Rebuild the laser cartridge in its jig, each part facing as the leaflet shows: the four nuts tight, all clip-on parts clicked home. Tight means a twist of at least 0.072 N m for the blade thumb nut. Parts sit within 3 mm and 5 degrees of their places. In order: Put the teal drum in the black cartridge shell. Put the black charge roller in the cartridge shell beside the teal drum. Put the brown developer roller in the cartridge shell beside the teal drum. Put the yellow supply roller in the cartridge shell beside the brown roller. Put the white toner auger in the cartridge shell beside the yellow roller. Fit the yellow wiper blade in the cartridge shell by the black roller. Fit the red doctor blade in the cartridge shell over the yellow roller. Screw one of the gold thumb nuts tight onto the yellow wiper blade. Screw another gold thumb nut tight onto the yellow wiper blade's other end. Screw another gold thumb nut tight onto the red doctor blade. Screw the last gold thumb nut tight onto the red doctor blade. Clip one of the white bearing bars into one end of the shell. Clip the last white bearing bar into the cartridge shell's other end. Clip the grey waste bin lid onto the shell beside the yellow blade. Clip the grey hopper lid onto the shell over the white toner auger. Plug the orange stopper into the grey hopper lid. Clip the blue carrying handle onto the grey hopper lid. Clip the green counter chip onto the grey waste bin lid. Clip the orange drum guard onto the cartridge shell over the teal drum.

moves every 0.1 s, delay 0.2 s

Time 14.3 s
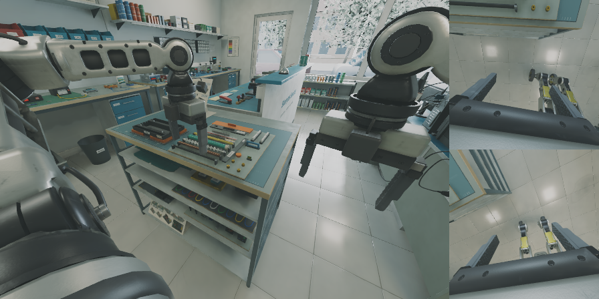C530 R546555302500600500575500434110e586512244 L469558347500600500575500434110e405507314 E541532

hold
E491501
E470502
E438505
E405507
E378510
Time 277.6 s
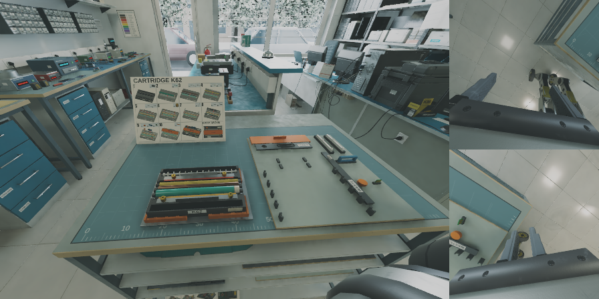C536 R652588305501600501577500436023e616540245 L375557253500600500591500542110e380506178 E475537

B501500570
B501500574
R500499500500499500500 B501500577
L499500500 B500500579
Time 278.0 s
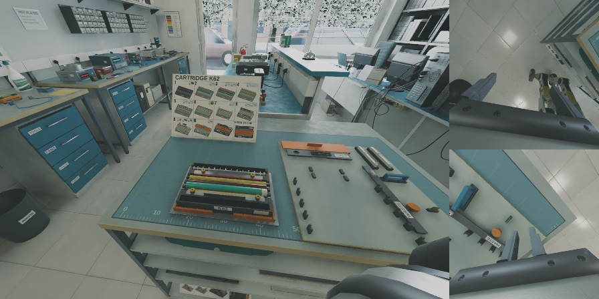C536 R652588306501600501577500436023e616540246 L374557253500600500591500542110e380506177 E475537

B500500581
L500500499 B501500583
B501500583
B501500582
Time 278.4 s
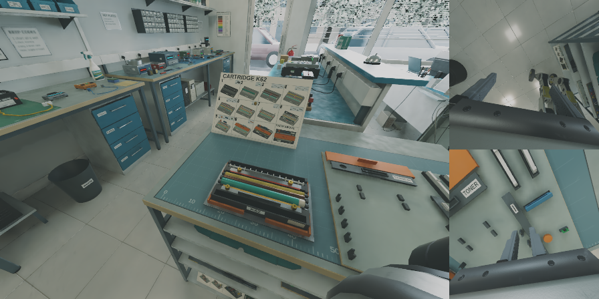C536 R652588306500600501577500436023e616540246 L374557253500600500591500542110e380507177 E475537

R500500500 B501500581
B501500580
B501500577
B501500573
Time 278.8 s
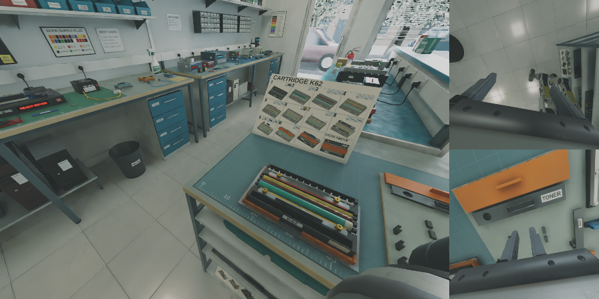C536 R652588306501600500577500436023e616540246 L374557253500600500591500542110e380507177 E475537

B501500569
B500500564
R500500499 B500500559
B501500553
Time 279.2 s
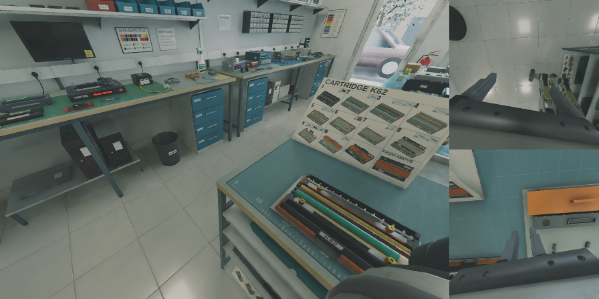C536 R652588306501600500577500436023e616540245 L374557253500600500591500542110e380507178 E475537

L500500501 B501500546
B501500539
B500500533
R501500499 B500500526
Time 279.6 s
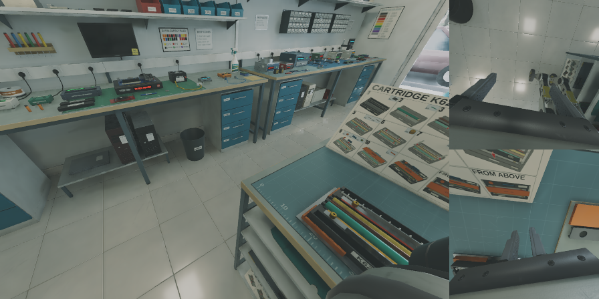C536 R652588306501600500577500436023e617540244 L374557253500600500591500542110e379506179 E475537

R501500499500501500500 B500501517
R501500499 L501500501 B500500509
B497500503
B489500502
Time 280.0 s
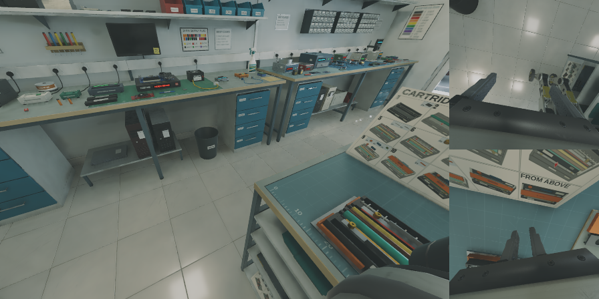C536 R652588305501600500577500436023e617540242 L374557253500600500591500542110e379506181 E475537

B476500503
R500500498 L500499498 B462500505
B451500506
B443500507
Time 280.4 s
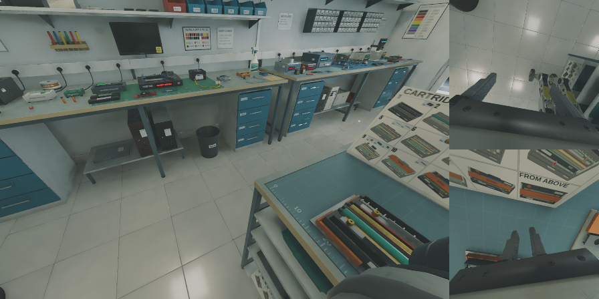C536 R652587305501600500577499436023e618540240 L375557253500600500591500542110e380506178 E475537

B439499507
B439499507
B442500507
B448500507
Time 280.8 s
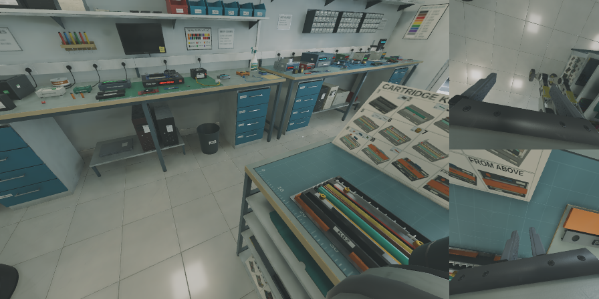C536 R652588305501600500577500436023e618540239 L374557253500600500591500542110e380506178 E475537

B456500506
B467500504
B481500502
B494500499
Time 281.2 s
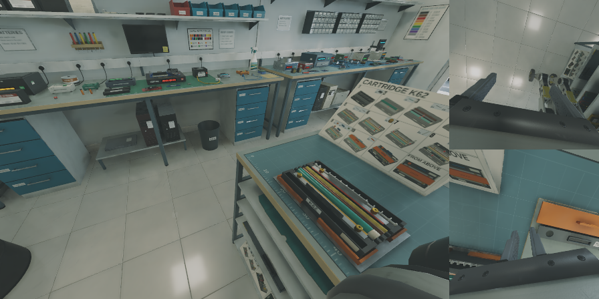C535 R652588305500600501577500436023e617540241 L374557253500600500591500542110e379506180 E475537

B499500490
B499500475
R501500498 L501499500 B497500459
R502500498 B496500447
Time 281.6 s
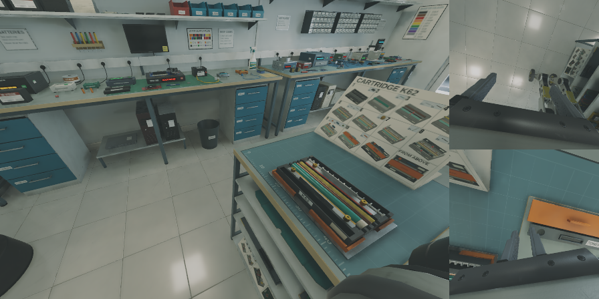C536 R652588305501600500577500436023e617540240 L375557253500600500591500542110e378506182 E475537

R501500499 L500500501 B495500438
B494500432
B494500430
L501500500 B494500432
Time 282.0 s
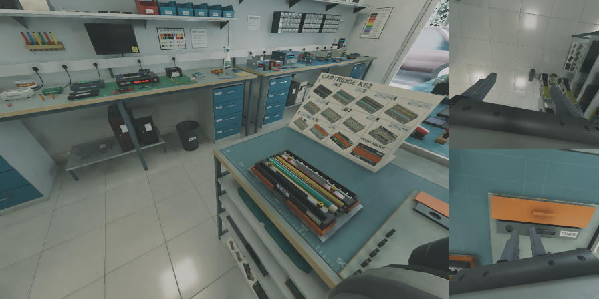C536 R652588305501600500577500436023e618540238 L375557254500600500591500542110e378505184 E475537

R500500500 B495500438
B496500448
B497500461
R499500501 L499500500 B498500476
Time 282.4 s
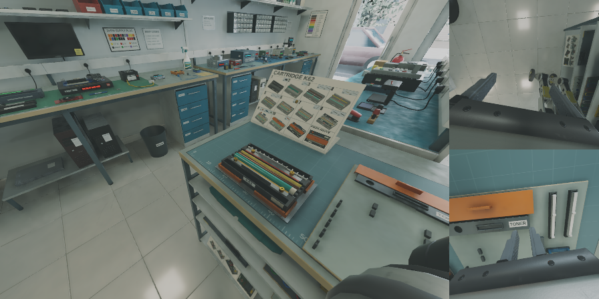C536 R652588305500600501577500436023e617540240 L375557254500600500591500542110e378505184 E475537

L499500499 B499500491
R499500502
hold
hold
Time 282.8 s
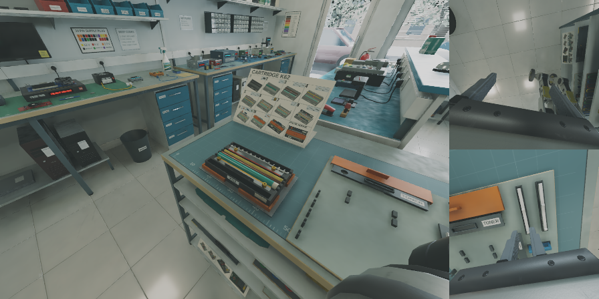C536 R652588305500600501577500436023e617540242 L375557253500600500591500542110e379506181 E475537

hold
R509504497
R519508493500501500500
R526511491
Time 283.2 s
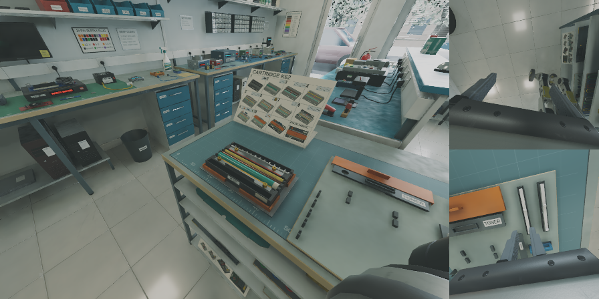C536 R652588305501600500577500436023e617540242 L375557253500600500591500542110e379506181 E475537

R529512490500502500500
R525511492
R518508494
R510504497
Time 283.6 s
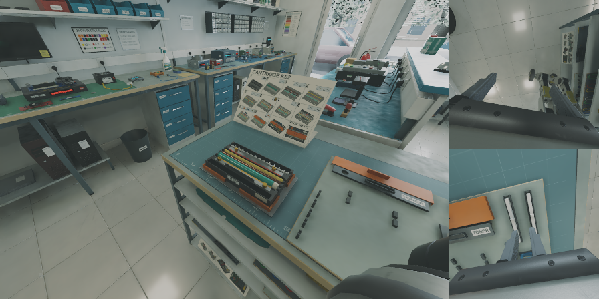C536 R664593301500600500575500434023e617540246 L375557253500600500591500542110e379506181 E475537

hold
hold
hold
hold
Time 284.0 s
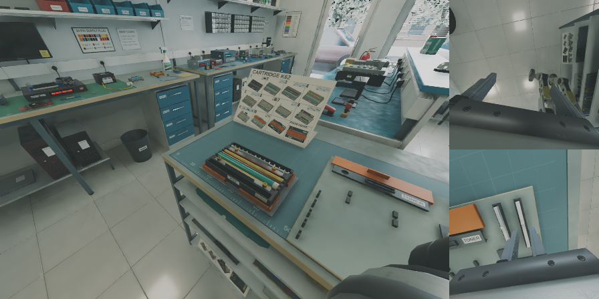C536 R667594300500600500575500434023e617541247 L375557253500600500591500542110e379506181 E475537

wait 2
R499510499
R499519499
R499522500500501500500
R500519500
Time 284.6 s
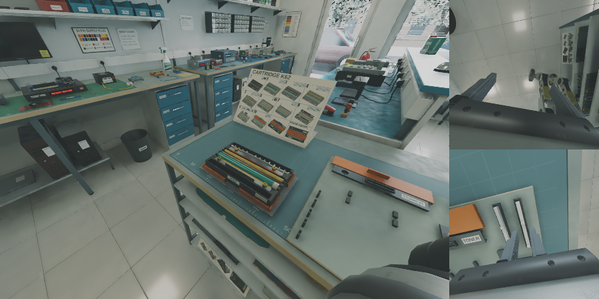C536 R667597300501600500575500434023e617542247 L375557253500600500591500542110e379506181 E475537

R500511500
hold
hold
R500500500500500500477
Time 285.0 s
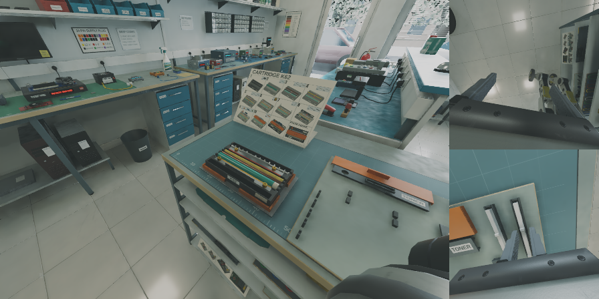C536 R667604300500600500574500433023e617544247 L375557253500600500591500542110e379506181 E475537

hold
hold
hold
hold
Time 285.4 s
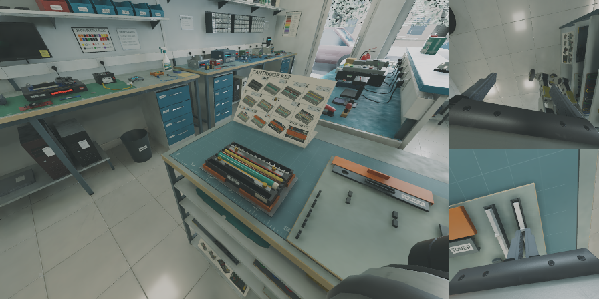C536 R667604300500600500574500433007e617544247 L375557253500600500591500542110e379506181 E475537

hold
R500487500
R498474501
R488468503
R477469506
R464477510
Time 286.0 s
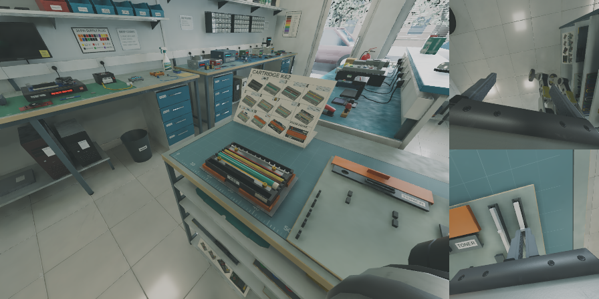C536 R666596300501600500574500433007e617541246 L375557253500600500591500542110e379506181 E475537

R454487514
R449495516e498506491
R447499516
R446501516
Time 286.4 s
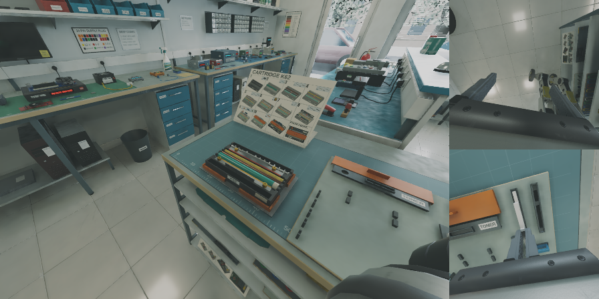C536 R649588305501600500574499433007e616540240 L375557253500600500591500542110e379506181 E475537

R446501516
R446501516
R446502516e502503513
R446502516e502503517
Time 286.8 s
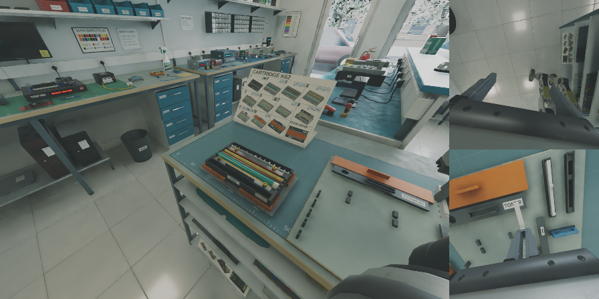C536 R626587312501600500574499433007e617540241 L375557253500600500591500542110e379506181 E475537

R446501516e502501522
R447500516e502497526
R447501516e501498531
R447501516
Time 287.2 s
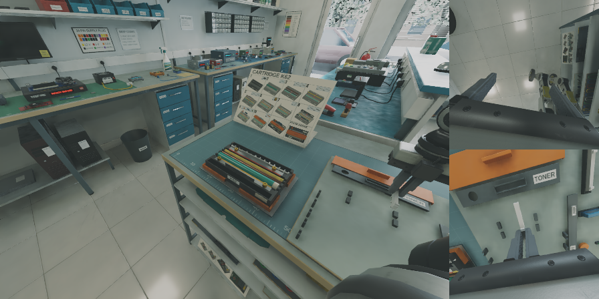C536 R603588319501600500574499433007e618541250 L375557253500600500591500542110e379506181 E475537

R447500516
R447500516
R447501516
R447501516
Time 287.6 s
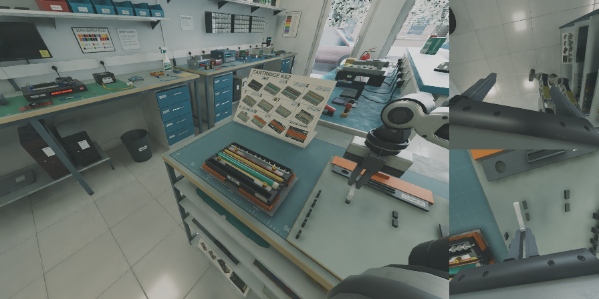C536 R579588326501600500574499433007e617538267 L375557253500600500591500542110e379506181 E475537

R447500516
R450500515
R455500513
R465500510
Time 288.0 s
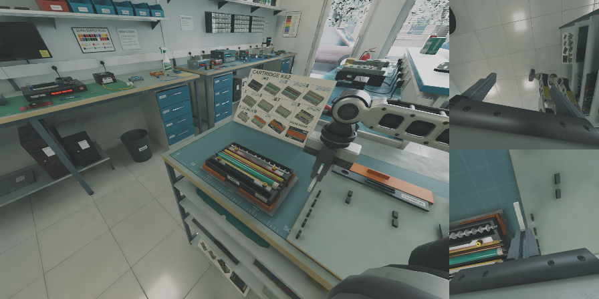C536 R556589333501600500574499433007e609535288 L375557253500600500591500542110e379506181 E475537

R475500507
R487500504
hold
hold
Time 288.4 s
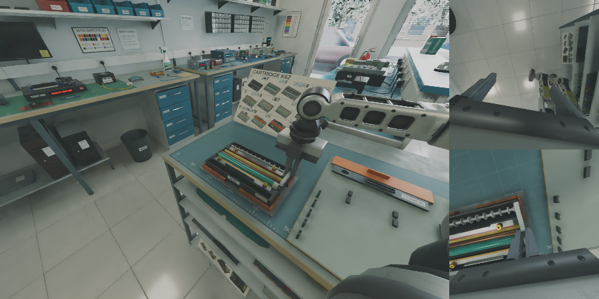C536 R542589337501600500574499433007e603533298 L375557253500600500591500542110e379506181 E475537

hold
hold
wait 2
R501506500500499500500
R501513500
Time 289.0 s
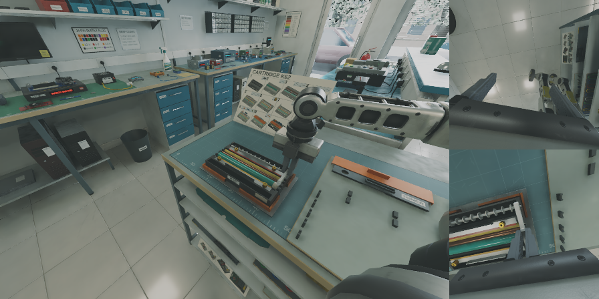C536 R542589337500600500574500433007e603533298 L375557253500600500591500542110e379506181 E475537

R501514500
R500511500
R500510500
R500510500
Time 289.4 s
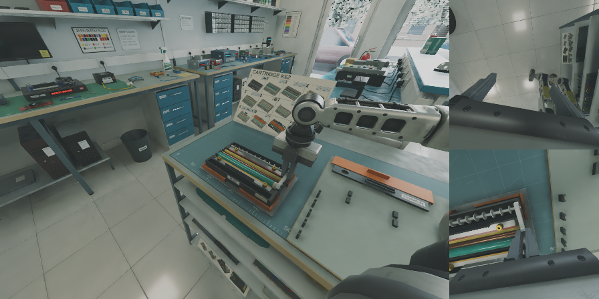C536 R543593337501600500575500434007e603534298 L375557253500600500591500542110e379506181 E475537

R500506500
hold
hold
R501507501
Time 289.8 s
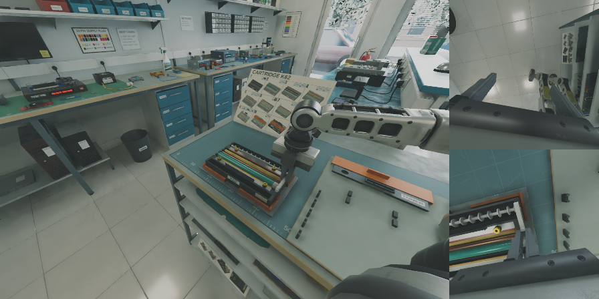C535 R542596337500600500575500434007e603534299 L375557253500600500591500542110e379506182 E475537

R501510501
R501514501
R501517500
R501517501
hold
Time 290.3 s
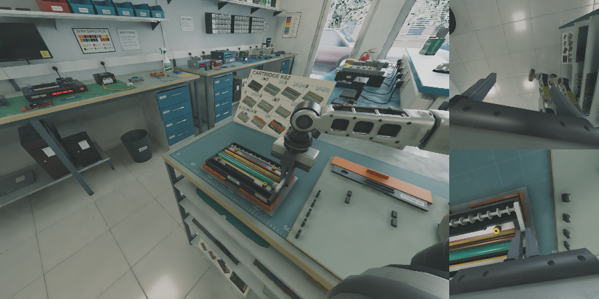C535 R542597337500600501575500434007e603535299 L375557254500600501591500542110e379506182 E475537

hold
R501512501
R501507500
R501503500
R501499500499500501500
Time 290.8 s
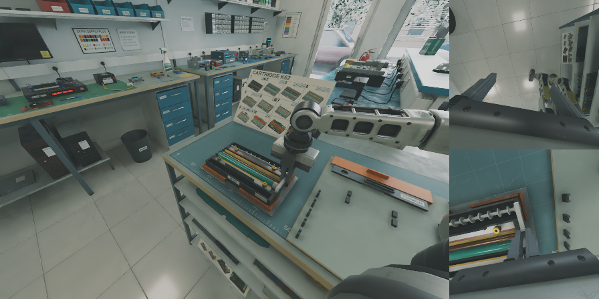C535 R542596337501600501575500434007e603535299 L375557253500600500591500542110e379506182 E475537

R500498501
hold
hold
hold
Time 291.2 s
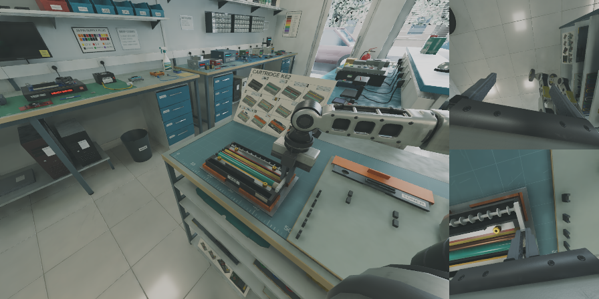C536 R542596336500600501575500434007e603535298 L375557253500600500591500542110e379506181 E475537

R501498501500500500510
R501498501500500500509
R500499500
hold
R500499499
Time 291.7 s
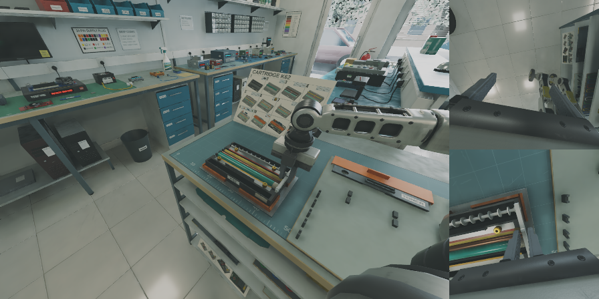C536 R542596337500600501575500434016e603535298 L375557253500600500591500542110e379506181 E475537

R504490499
R510481498
R525482494
R539488490
R548494488
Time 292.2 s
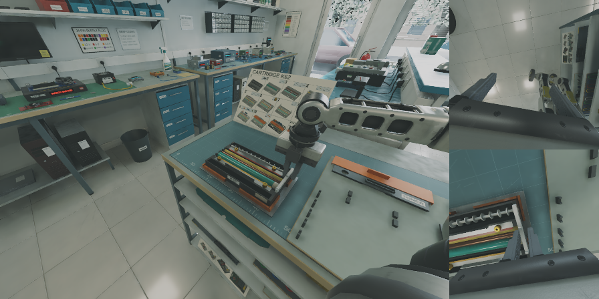C536 R550589335500600501575500434016e607534293 L375557253500600500591500542110e379506181 E475537

R551498488499500500503e519509455 Le500500500
R552500488
R552501488
R553501487
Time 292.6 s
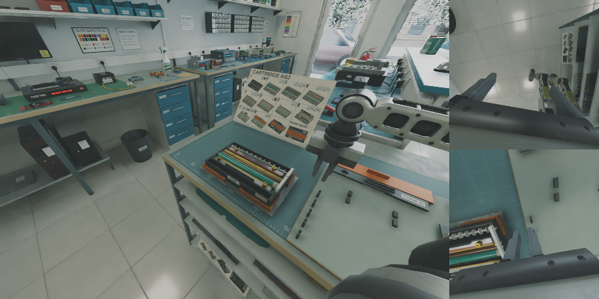C536 R569588330500600500575500434019e615537274 L375557253500600500591500542110e379506181 E475537

R552500487e506508460
R552500487e503509464
R552500487
R552500488
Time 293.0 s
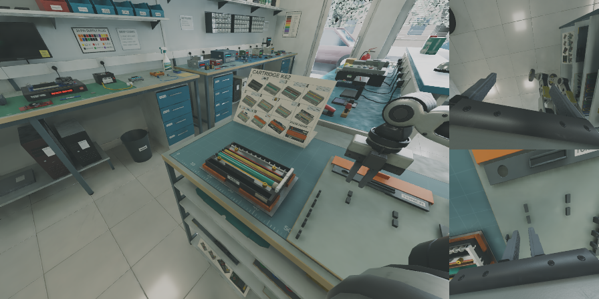C536 R592588324500600500575500434019e618541257 L375557253500600500591500542110e379506181 E475537

R552500488500500500503
R552500488
R552500487e499501488
R552500487500500499500e499503492
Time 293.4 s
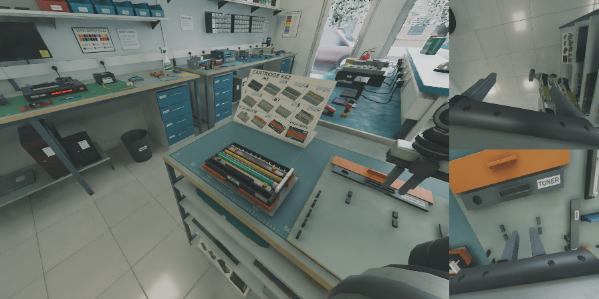C536 R615588319499600500575501434022e617541247 L375557253500600500591500542110e379506181 E475537

R552501487
R552501488
R551501488500500499503
R548504489
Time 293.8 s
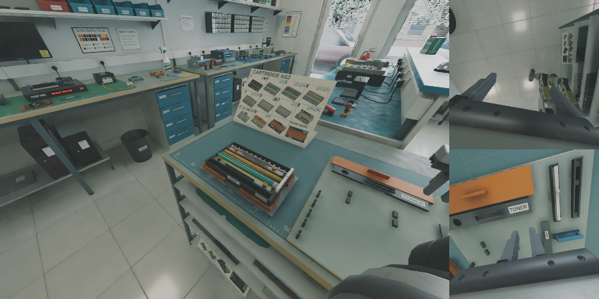C536 R638588313499600500575501434022e617541245 L375557253500600500591500542110e379506181 E475537

R542508491
R529513494
R516514497
R507509500
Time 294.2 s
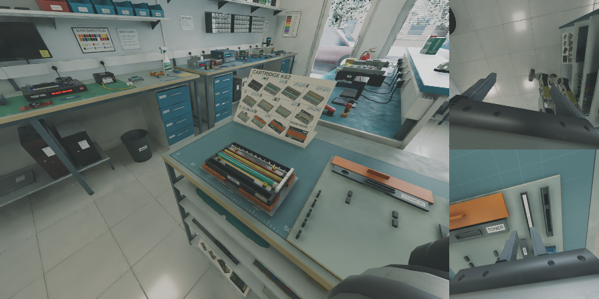C536 R656592309499600500575500434025e617540248 L375557253500600500591500542110e379506181 E475537

hold
hold
hold
hold
